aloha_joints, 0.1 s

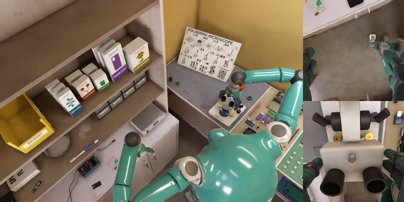R joints 97 78 -79 124 -77 82 42, 374 -217 157, -2 2 -100, -91 -41 0, 105, tips 0 -62 145, 12 60 146, -12 60 147. L joints 116 131 -97 138 -73 93 -61, 223 421 204, 0 0 -100, 0 -100 0, 126, tips 0 75 145, 12 -74 147, -12 -74 147. Torso joints 478. Base. Camera -198 390 1350, 54 -11 -84, -33 -94 -9
[2.024, 2.284, -1.687, 2.404, -1.270, 1.621, -1.060, 1.00, 0.000, 0.075, 0.145, 0.012, -0.074, 0.147, -0.012, -0.074, 0.147, 1.700, 1.355, -1.387, 2.156, -1.351, 1.424, 0.733, 0.83, 0.000, -0.062, 0.145, 0.012, 0.060, 0.146, -0.012, 0.060, 0.147, 0.478, 0.000, 0.000, 0.000]

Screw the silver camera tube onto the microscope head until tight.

[2.024, 2.284, -1.687, 2.404, -1.270, 1.621, -1.060, 1.00, 0.000, 0.075, 0.145, 0.012, -0.074, 0.147, -0.012, -0.074, 0.147, 1.712, 1.358, -1.378, 2.153, -1.335, 1.437, 0.730, 0.83, 0.000, -0.062, 0.145, 0.012, 0.061, 0.146, -0.012, 0.060, 0.147, 0.478, 0.000, 0.000, 0.000]
